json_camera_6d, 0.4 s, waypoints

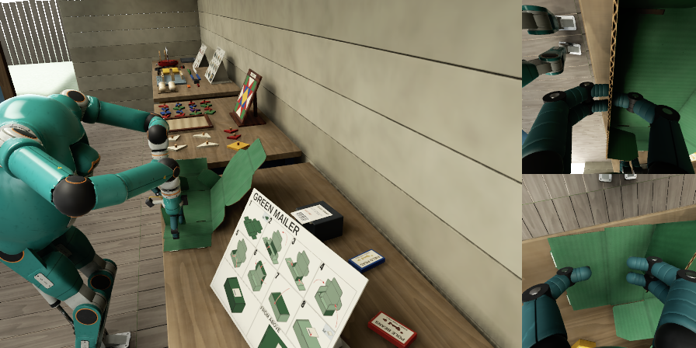R -276 183 1259, 1 84 55, -13 -54 83, 45, tips 0 -31 130, 12 30 131, -12 30 131. L -364 80 1453, 5 96 28, 99 -9 10, 0, tips 0 10 129, 12 -5 130, -12 -5 130. Base. Camera 1500, -3 -91 -42
{"right": {"position": [-0.276, 0.183, 1.259], "rotation": [-0.991, 0.080, -0.108, -0.134, -0.541, 0.830], "gripper": 0.045, "thumb": [0.000, -0.031, 0.130], "index": [0.012, 0.030, 0.131], "middle": [-0.012, 0.030, 0.131]}, "left": {"position": [-0.364, 0.080, 1.453], "rotation": [-0.120, -0.270, 0.955, 0.991, -0.086, 0.101], "gripper": 0.000, "thumb": [0.000, 0.010, 0.129], "index": [0.012, -0.005, 0.130], "middle": [-0.012, -0.005, 0.130]}, "base": [0.000, 0.000, 0.000]}

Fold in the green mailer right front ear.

{"right": {"position": [-0.289, 0.163, 1.317], "rotation": [-0.990, 0.083, -0.110, -0.137, -0.635, 0.761], "gripper": 0.044, "thumb": [0.000, -0.031, 0.130], "index": [0.012, 0.030, 0.131], "middle": [-0.012, 0.030, 0.130]}, "left": {"position": [-0.364, 0.083, 1.455], "rotation": [-0.121, -0.272, 0.955, 0.992, -0.079, 0.103], "gripper": 0.000, "thumb": [0.000, -0.006, 0.118], "index": [0.012, 0.008, 0.122], "middle": [-0.012, 0.006, 0.123]}, "base": [0.000, 0.000, 0.000]}
